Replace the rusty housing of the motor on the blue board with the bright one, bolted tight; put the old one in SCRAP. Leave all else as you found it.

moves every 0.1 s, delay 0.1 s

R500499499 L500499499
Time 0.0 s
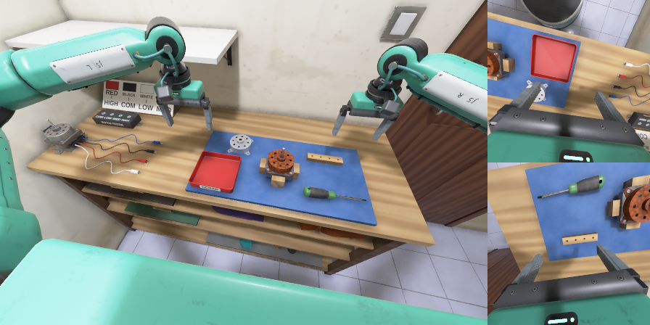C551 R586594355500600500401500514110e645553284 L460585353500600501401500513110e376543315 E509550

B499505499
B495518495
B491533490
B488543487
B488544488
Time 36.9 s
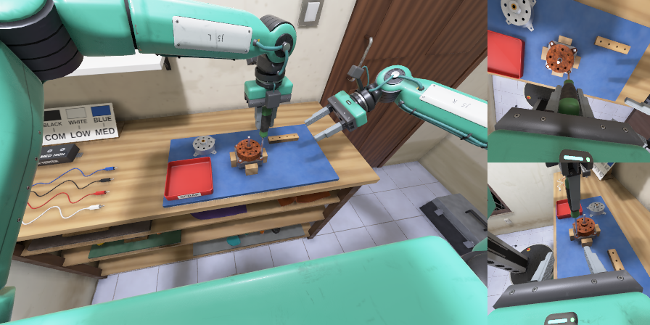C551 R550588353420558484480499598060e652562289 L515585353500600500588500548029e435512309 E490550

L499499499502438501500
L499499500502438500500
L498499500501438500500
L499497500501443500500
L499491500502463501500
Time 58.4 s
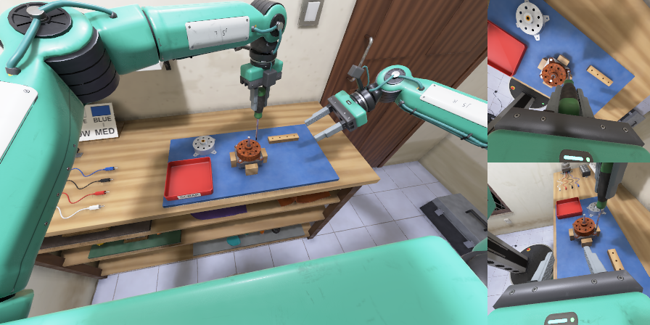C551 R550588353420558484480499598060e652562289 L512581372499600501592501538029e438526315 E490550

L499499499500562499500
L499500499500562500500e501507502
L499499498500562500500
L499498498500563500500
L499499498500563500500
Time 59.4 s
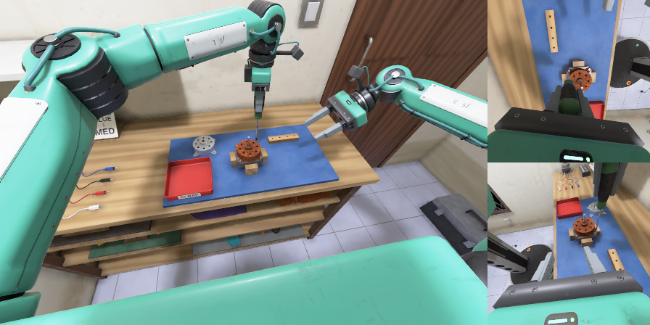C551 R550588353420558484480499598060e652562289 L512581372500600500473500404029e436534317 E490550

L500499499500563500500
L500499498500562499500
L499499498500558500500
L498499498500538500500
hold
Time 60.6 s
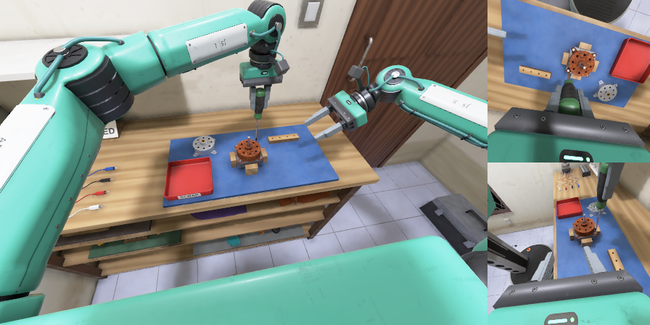C551 R550588353420558484480499598060e652562289 L512583372499600499401499489029e436538318 E490550

L499507499500506500500
L499504499500477500500
L499501499500452500500
L499501499500440499500
L499501499500437499500
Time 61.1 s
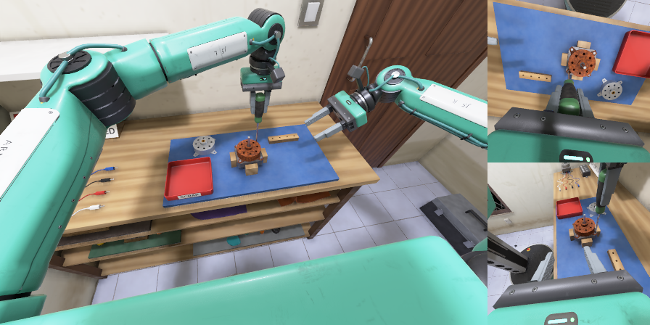C551 R550588353420558484480499598060e652562289 L512585372500600499408500462029e436539319 E490550

L499501499500437500500e502494499
L500501499500436500500
L500501499501436500500
L499501499501436500500
L499501499500437499500
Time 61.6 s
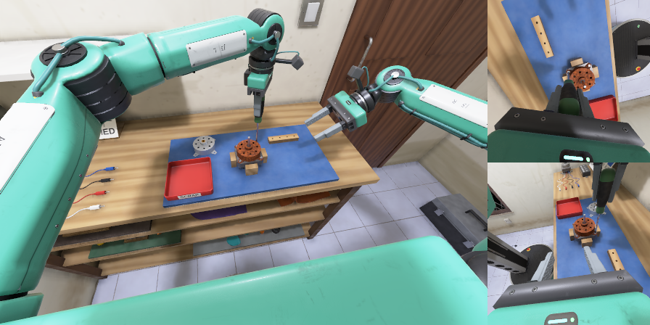C551 R550588353420558484480499598060e652562289 L512585372500600500494500400029e436535318 E490550

L499501499500437500500
L500501499501436500500
L500501499501436500500
L499500499501437500500
L499500500500437500500e504491497
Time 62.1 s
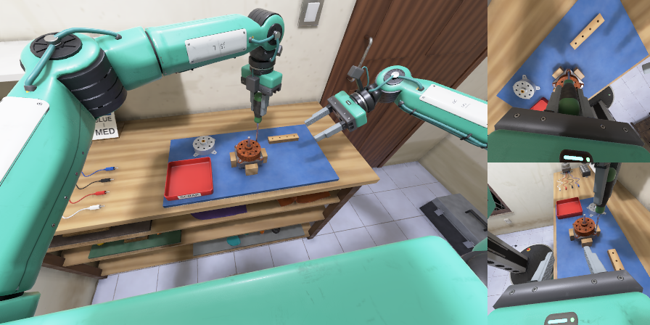C551 R550588353420558484480499598060e652562289 L512585372500600500587500451029e436532317 E490550

L499500500500437500500
L499500499501437500500
L499500499501437500500
L499500499501437500500
L499500500500437500500
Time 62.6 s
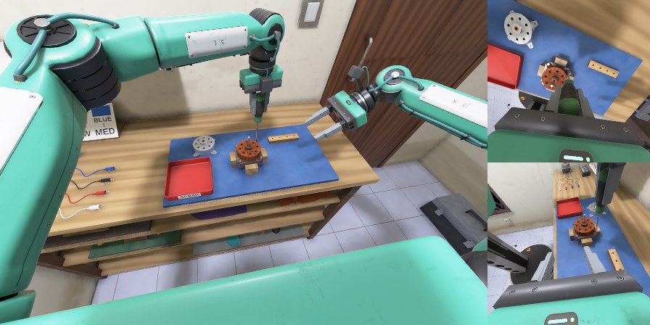C551 R550588353420558484480499598060e652562289 L512585372500600500582500558029e437527316 E490550

L499500499501437500500
L499500499501438500500
L499498499501442500500
L499492500501462500500
L499486500501489500500
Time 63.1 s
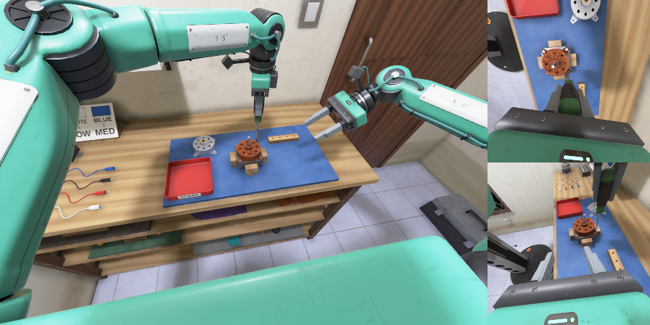C551 R550588353420558484480499598060e652562289 L512585372500600500489500599029e439522314 E490550

L499487499501522500500
L499494498500548500500
L499499498500560500500
L499499499500562500500
L499499498500562500500
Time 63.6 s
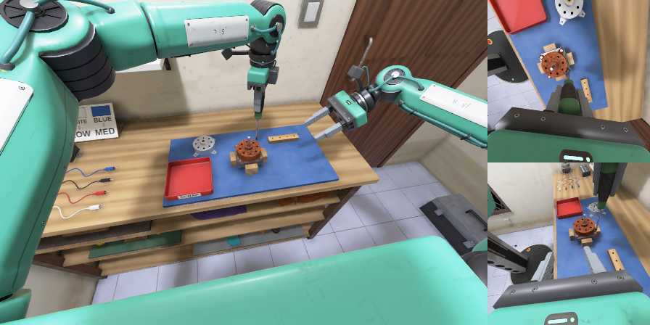C551 R550588353420558484480499598060e652562289 L512581372500600501548499588029e437525315 E490550

L500499498501562500500
L499499498501563500500
L499499499500563500500
L499499499500562500500
L499499499501562500500
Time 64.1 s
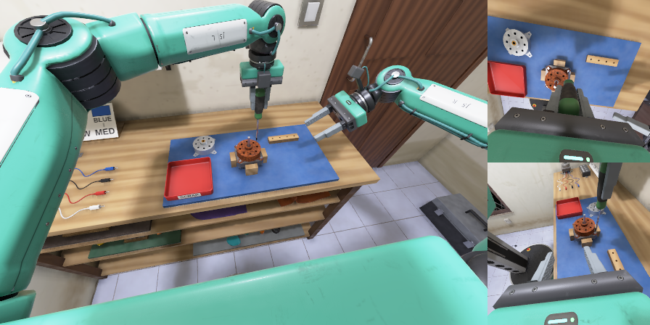C551 R550588353420558484480499598060e652562289 L512581372501600500600499494029e436530316 E490550

L499499498501562500500
L500499498500563500500
L500499498500563500500e503506501
L499499498500562500500
L499498499500562500500
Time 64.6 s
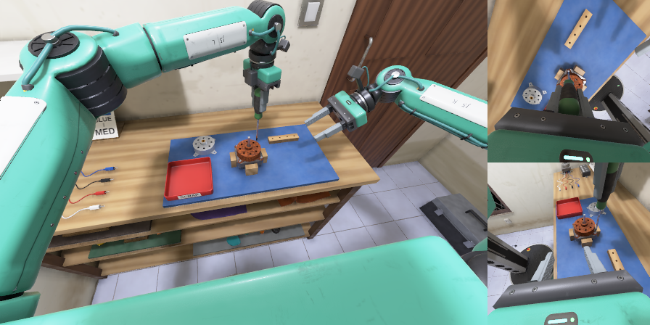C551 R550588353420558484480499598060e652562289 L512581372501600500538500408029e436533317 E490550

L499499499500563500500
L499499498500563500500
L499499498500562500500
L499499498500562500500
L499499499501558500500
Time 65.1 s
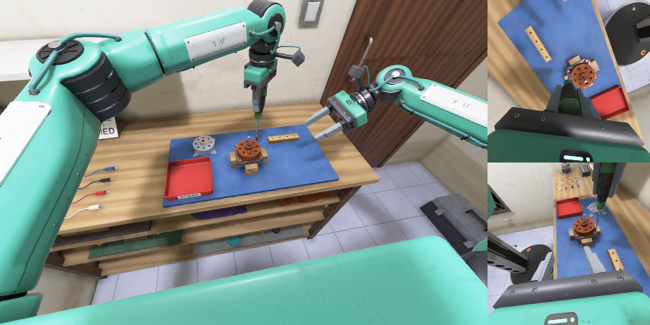C551 R550588353420558484480499598060e652562289 L512581372500600499434500425029e436536318 E490550

L499499498501538500500
L499499498500515500500
hold
L499498499500500500500
hold
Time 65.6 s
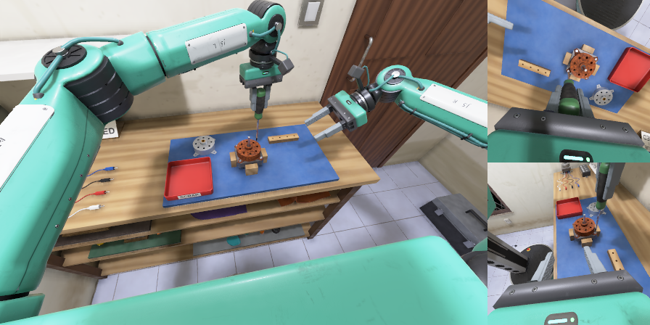C551 R550588353420558484480499598060e652562289 L512581372500600499408500461029e436537318 E490550

L499499499500503500500
L499503499500519500500
L499507499500533500500
L499509499501527500500
L499507499501507500500
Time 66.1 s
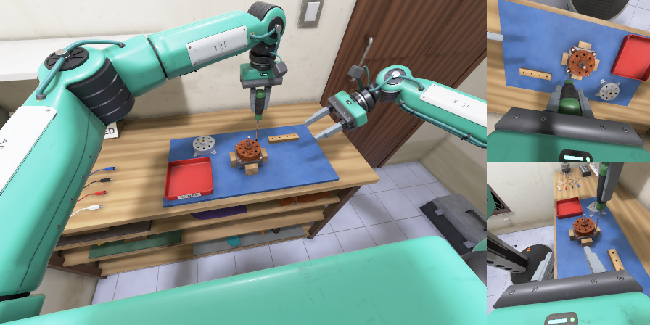C551 R550588353420558484480499598060e652562289 L512583372500600500400500491029e436539318 E490550

L499503498500477500500
L499501499500452500500
L499501499500440500500
L499501499500437500500
L499500499500437500500
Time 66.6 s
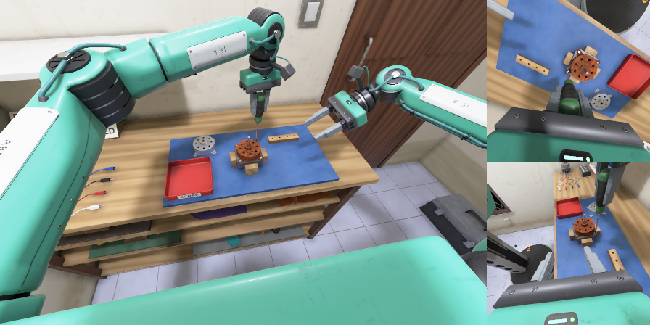C551 R550588353420558484480499598060e652562289 L512585372500600500425500434029e436538318 E490550

L499500499501437500500e502494499
L499500499501437500500
L499500499501437500500
L499500499501437500500
L499500499501437500500
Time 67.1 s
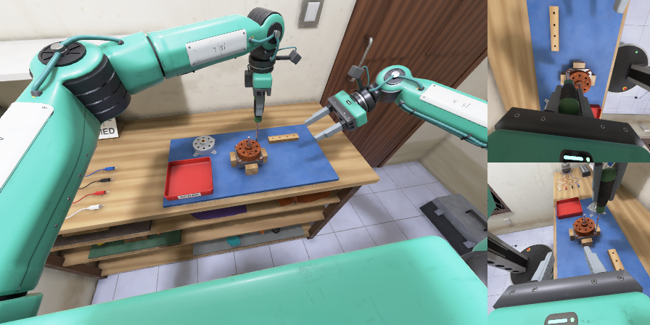C551 R550588353420558484480499598060e652562289 L512585372500600500527500404029e436535318 E490550

L499500499501437500500
L499500500501438500500
L499500500501438500500e504491498
L499500500501438500500
L499500499501437500500
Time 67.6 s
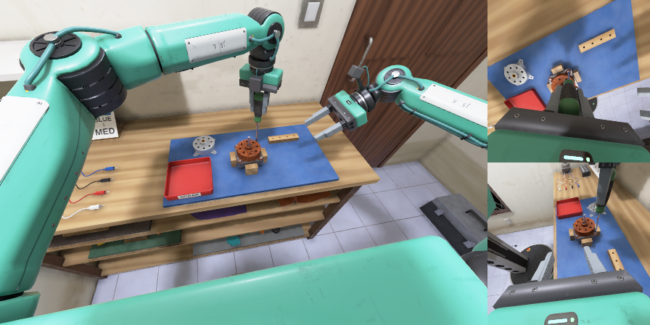C551 R550588353420558484480499598060e652562289 L512585372501600500598499483029e436531317 E490550

L499500499501437500500
L499500500501438500500
L499500500501438500500
L499499500501437500500
L499499500501437500500
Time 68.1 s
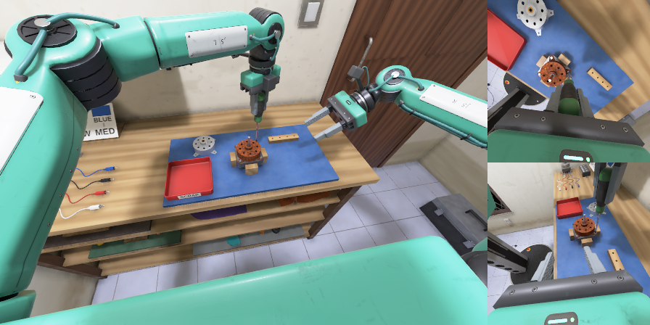C551 R550588353420558484480499598060e652562289 L512585372500600500558500581029e437527316 E490550

L499499500501437500500
L499498499501442500500
L499492499501463501500
L499485499501489501500
L499487499501520500500
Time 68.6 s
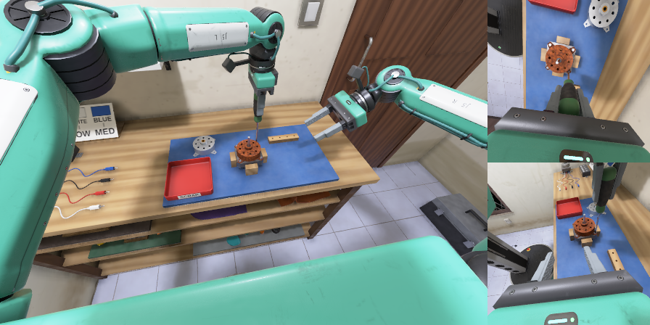C551 R550588353420558484480500598060e652562289 L512583372499600500474500597029e439522314 E490550

L499494498501544500500
L499499498500556500500
L499499499500558500500
L499499499500558500500
L499499498500558500500
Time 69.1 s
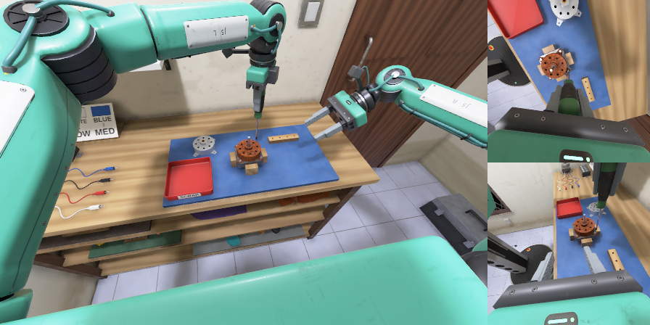C551 R550588353420558484480499598060e652562289 L512581372500600501553499585029e437526315 E490550

L500498498500558500500
L499499499501557500500
L499499499501558500500
L499499498500558500500
L499499498500558500500
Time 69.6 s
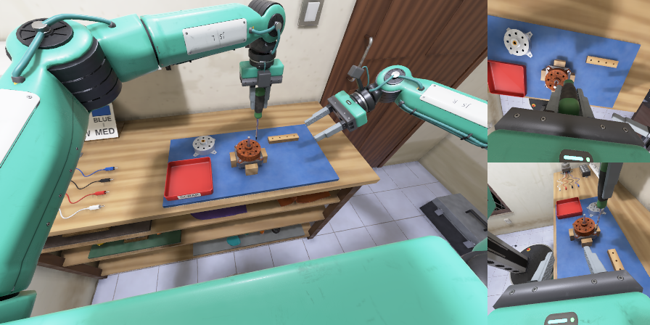C551 R550588353420558484480499598060e652562289 L512581372500600501600500497029e436530316 E490550

L500499498500558500500
L499499499500558500500
L499499499500554500500
L499499498500535500500
L499499498
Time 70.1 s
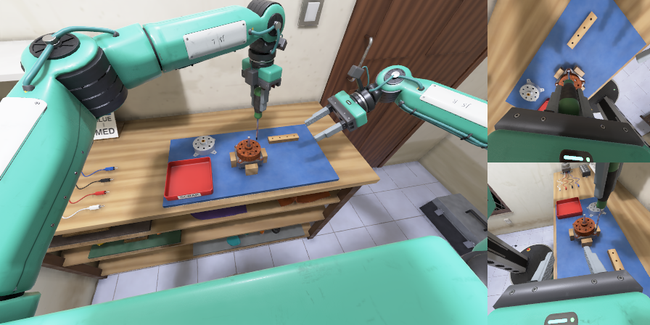C551 R550588353420558484480499598060e652562289 L512581372501600500553500415029e436534317 E490550

hold
L499499499501500500500
hold
hold
L500502498499519500500
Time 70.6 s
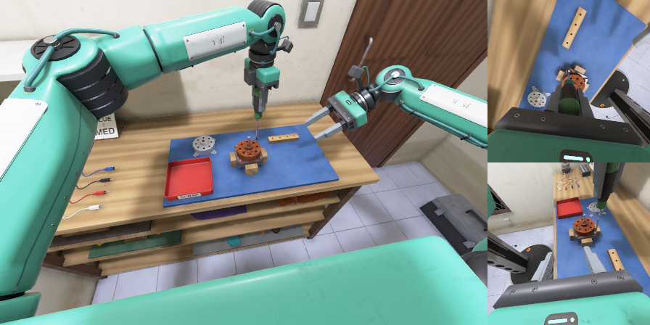C551 R550588353420558484480499598060e652562289 L512581372500600501548500412029e436534317 E490550

L500507497499534500500
L500509497500527500500
L499508498500507500500
L499503499500480500500e503497499
L500501498500458500500
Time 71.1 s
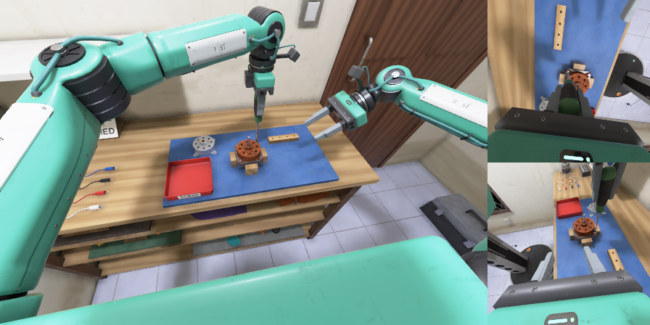C551 R550588353420558484480499598060e652562289 L512585372500600500521500402029e436536318 E490550

L500500498500446500500
L499500498500444500500
L499500499500444500500
L499500499499444500500
L499500499500444500500
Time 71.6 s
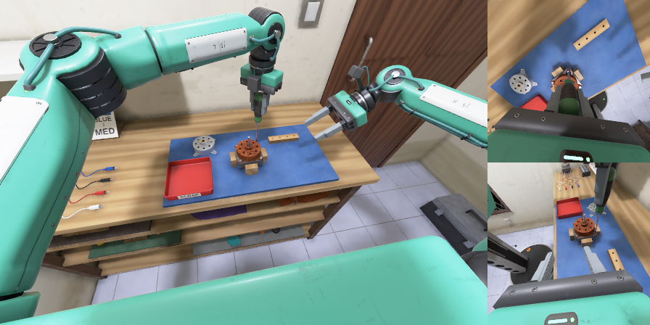C551 R550588353420558484480499598060e652562289 L512585372500600500592500461029e436532317 E490550

L499500498500445500500
L499500498500445500500
L499500499499444500500
L499500499499444500500
L499500498500444500500
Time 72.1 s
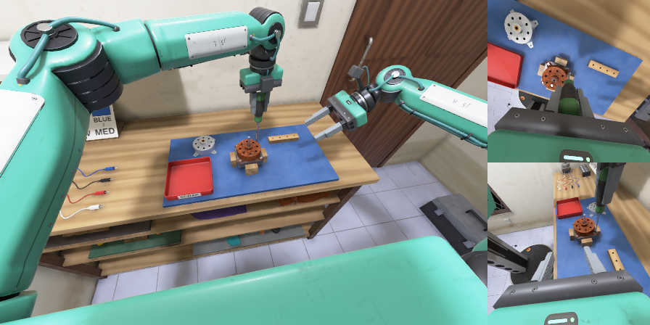C551 R550588353420558484480499598060e652562289 L512585372500600500583500556029e437529316 E490550

L499500498500444500500
L499500498500444500500
L499500499499445500500
L500498499499448500500
L500492499500466500500
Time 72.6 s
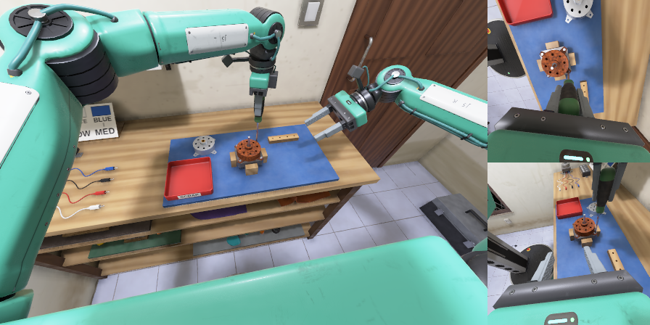C551 R550588353420558484480499598060e652562289 L512585372500600500498500600029e438525315 E490550

L500484498500491500500
L499478498500523500500
L498478498500547500500
L496486498500559500500
L494495498500561499500
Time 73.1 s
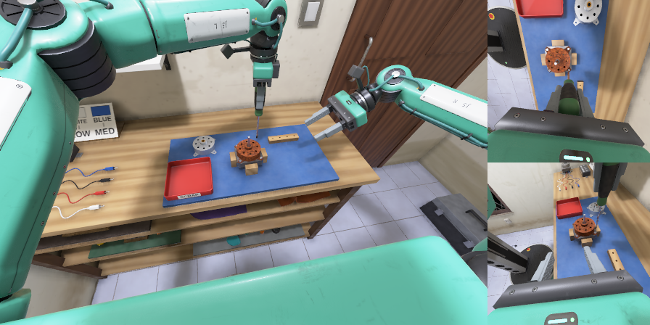C551 R550588353420558484480499598060e652562289 L512577372500600499521501598029e438523314 E490550

L492499498500561499500
L490499497500561500500
L489499496501561500500
L489499496501561500500
L488499497500561499500
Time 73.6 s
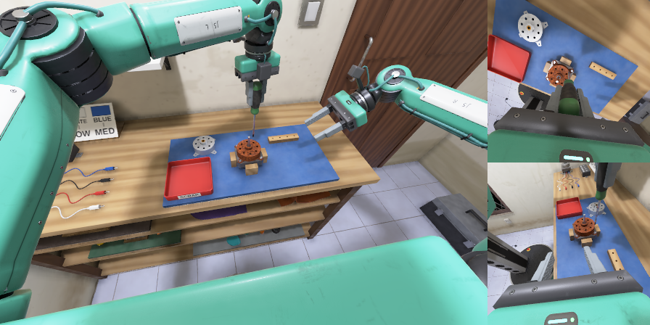C551 R550588353420558484480499598060e652562289 L508576371500600500597500525029e432527315 E490550

L488499497500561500500
L486499496500562500500
L487499495500562500500
L487499496500561499500e490505501
L487499497500561499500
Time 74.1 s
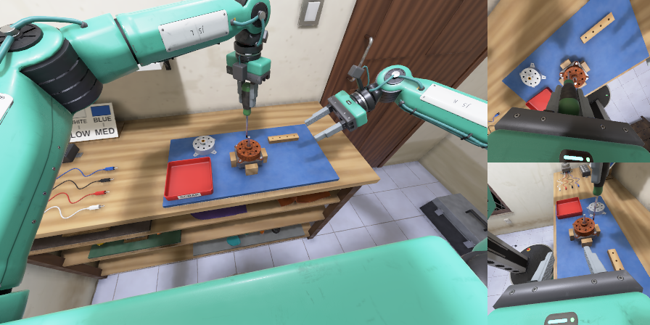C551 R550588353420558484480499598060e652562289 L501576369500600500566500425029e425531316 E490550

L488499497500561500500
L488499497500561500500
L489499496500562500500
L490499496500562500500
L491499497500561500500
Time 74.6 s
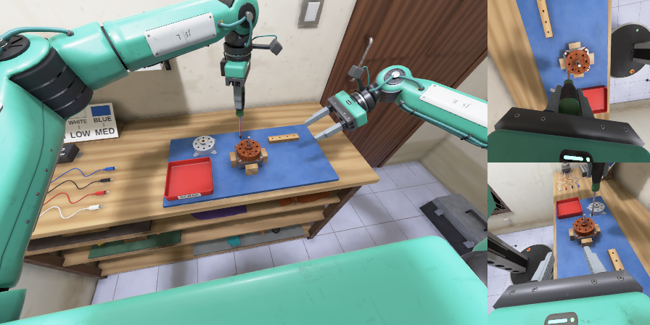C551 R550588353420558484480499598060e652562289 L496576368500600500463500407029e419535315 E490550

L493501497500561500500
L496509498500562500500
L498517499500558500500
L499514499499537500500
L499505499500514500500
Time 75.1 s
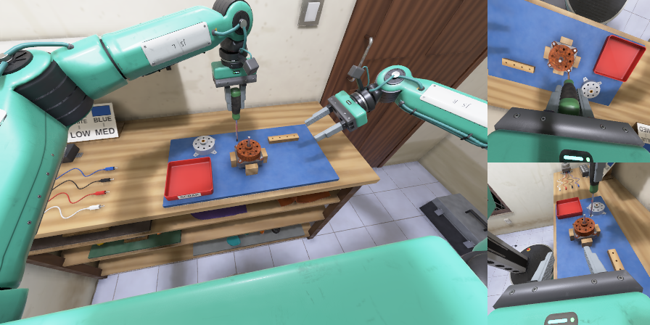C551 R550588353420558484480499598060e652562289 L494581368500600500401500486029e417540316 E490550

hold
hold
L498503498500502499500
L497507499501504499500
L498509499
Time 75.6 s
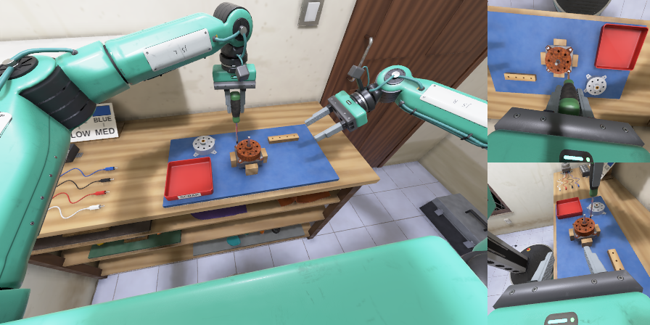C551 R550588353420558484480499598060e652562289 L493583368500600500400500493029e416542316 E490550

L499507499500497500500
L500504498500475500500
L499502498500453500500
L499501499500440500500
L499501499499437500500
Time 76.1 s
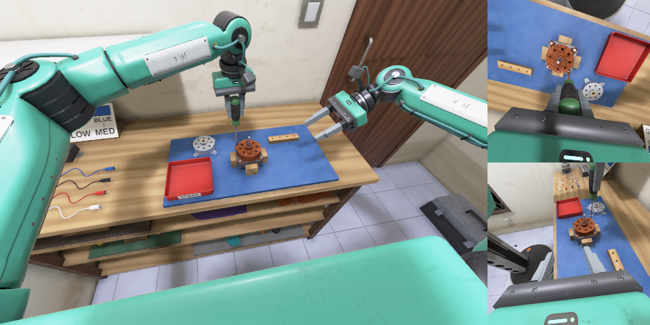C551 R550588353420558484480499598060e652562289 L493585368500600501412501452029e416542316 E490550

L499501499499437500500e502494499
L499501499500437500500
L499501499500437500500
L499501499500437500500
L499501499500437500500
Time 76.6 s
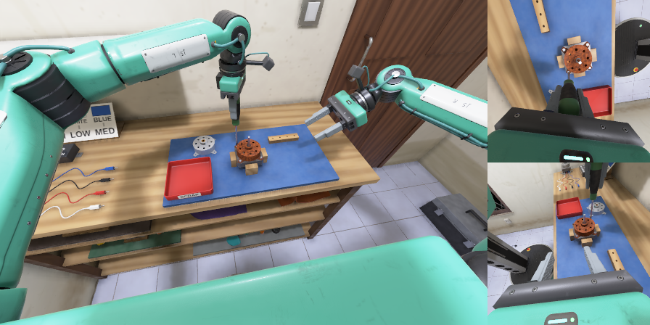C551 R550588353420558484480499598060e652562289 L493585368501600500505500400029e416538316 E490550

L499501499500437500500
L499501499500437500500
L499501499500436500500
L499501499499437500500
L499501499499437500500e504491499
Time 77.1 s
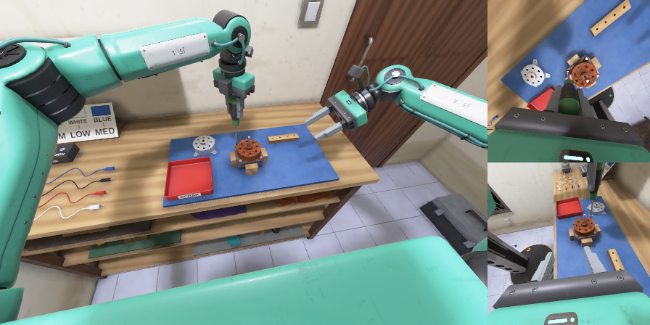C551 R550588353420558484480499598060e652562289 L493585368501600501592499461029e416535315 E490550

L499501498500437500500
L499501498500437501500
L499501499499437500500
L499501499499437500500
L499500499499437500500
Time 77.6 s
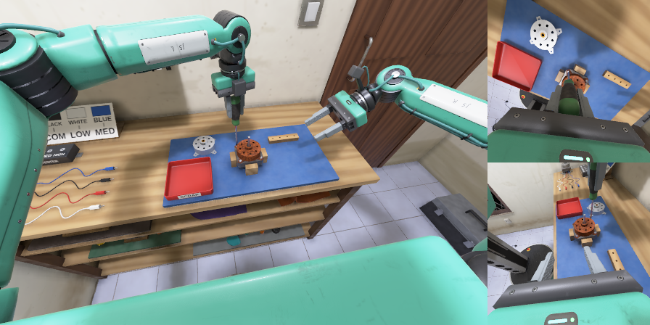C551 R550588353420558484480499598060e652562289 L493585368501600500575499566029e417530314 E490550

L499499498500441500500
L499492498500462500500
L499486499500489500500
L499487499500522500500
L499494498500548500500
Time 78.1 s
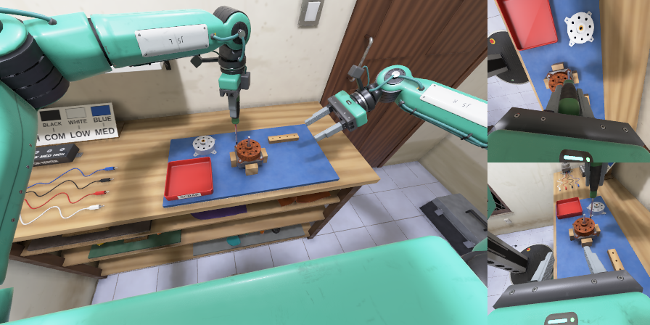C551 R550588353420558484480499598060e652562289 L493582368501600500523499597029e417526313 E490550

L499499498500560501500
L499499499501562500500
L500499499501562500500
L499499499500562500500
L500499498500562500500
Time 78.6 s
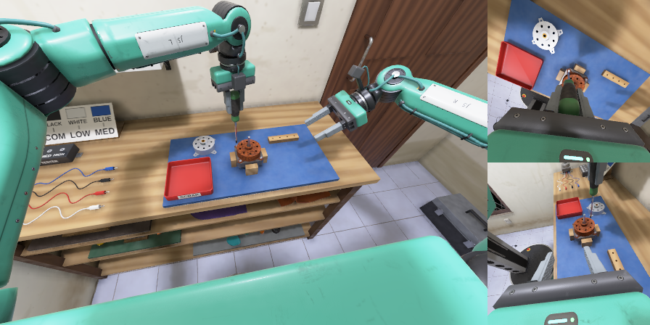C551 R550588353420558484480499598060e652562289 L493582368500600500596500527029e417532314 E490550

L499499498500562500500
L499499498501563500500
L499499499501563499500
L500499499500563499500
L499499499500562500500
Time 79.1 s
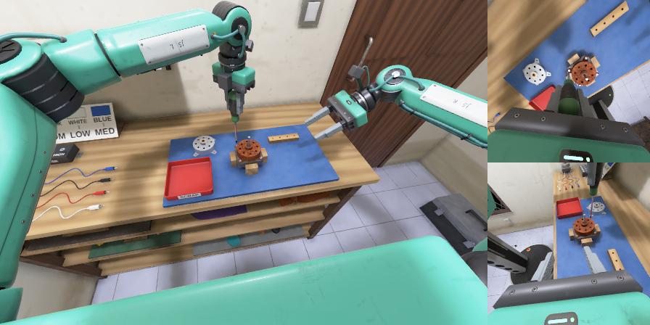C551 R550588353420558484480499598060e652562289 L493581368501600501566500425029e416536315 E490550

L500499498500562500500e504504502
L499499498501562500500
L499499499501563500500
L499499499500563500500
L499499499500563500500
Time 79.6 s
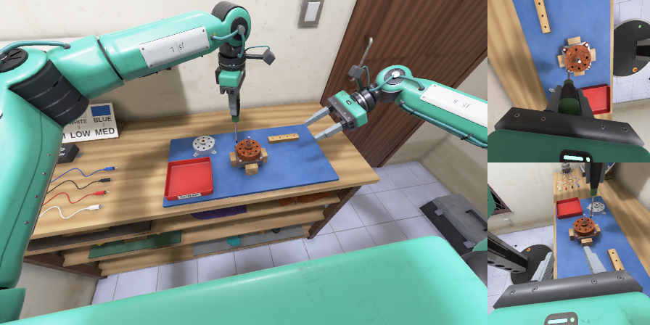C551 R550588353420558484480499598060e652562289 L493582368500600501461501408029e416539316 E490550

L499499498500562500500
L499499498500562500500
L500499498500558500500
L500499499500538500500
hold
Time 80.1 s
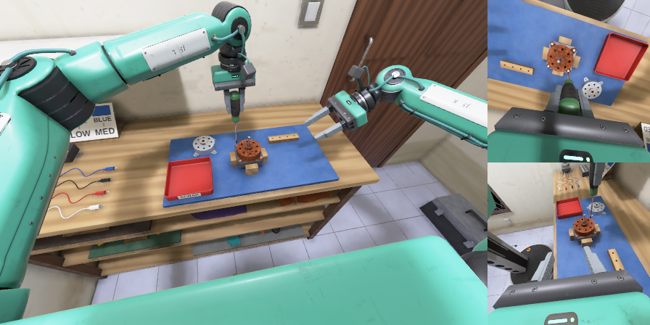C551 R550588353420558484480499598060e652562289 L493582368500600500401500489029e417541316 E490550

L499498499501503500500
hold
hold
L498503499500518500500
L498508499499534500500
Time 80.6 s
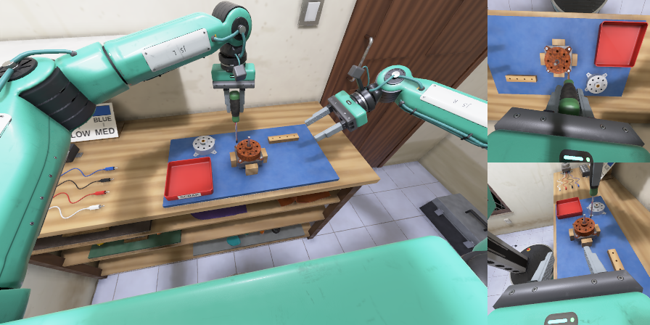C551 R550588353420558484480499598060e652562289 L493581368500600501400500497029e417542316 E490550

L499510499499527500500
L500508499500507500500
L500504498501477500500
L499501498500452500500
L498501499499440500500
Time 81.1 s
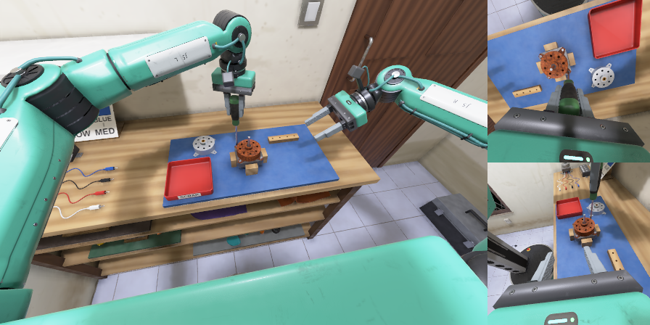C551 R550588353420558484480499598060e652562289 L493585368500600501400500506029e416543317 E490550

L498501499499437500500
L499501499500436500500
L499501498500436501500e503494500
L499501499500436501500
L499501499500437500500
